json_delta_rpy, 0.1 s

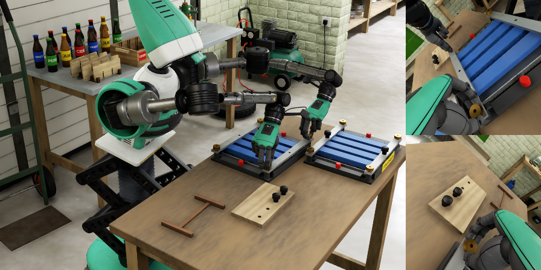R 516 -19 61, 1 0 -100, -5 -100 0, 18, tips 14 30 124, 24 63 125, 6 64 124, -10 43 56, -22 42 51. L 578 259 61, 0 0 -100, 31 95 1, 17, tips 16 -31 124, 24 -63 125, 6 -65 125, -10 -43 56, -22 -42 51. Base. Camera 994 -1470 940, -40 80 -45, 90 44 0

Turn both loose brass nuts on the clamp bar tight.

{"right": {"rotation": {"roll": 0.1, "pitch": 0.1, "yaw": -1.3}, "grip": 0.21, "index": {"index_x": -0.4, "index_y": 1.3, "index_z": 0.1}, "middle": {"middle_x": -0.3, "middle_y": 1.0, "middle_z": 0.2}}, "left": {"rotation": {"roll": 0.2, "pitch": 0.0, "yaw": -1.1}, "grip": 0.20, "index": {"index_x": 0.4, "index_y": -1.3, "index_z": 0.1}, "middle": {"middle_x": 0.0, "middle_y": -1.2, "middle_z": -0.2}}}
